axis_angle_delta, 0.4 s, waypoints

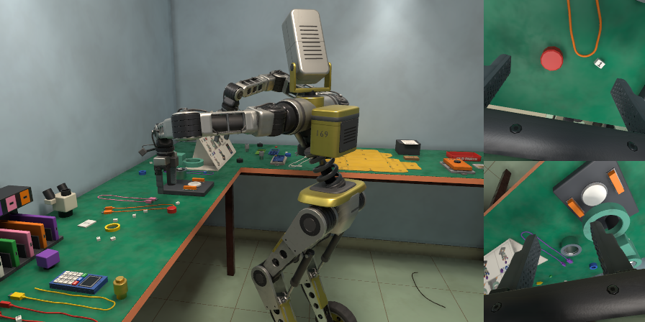R 400 111 240, 34 3 -94, -9 100 0, 55. L 405 401 101, 0 0 -100, 49 -87 0, 110. Base. Camera -670 1166 540, 65 -72 -26, -74 -67 -1

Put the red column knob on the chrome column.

right position: 0.0 0.0 0.0; rotation: -0.12 0.99 -0.02 0.1
left position: -1.0 1.1 -3.0; rotation: -0.07 0.48 0.88 0.5
base: 0.0 0.0 0.0
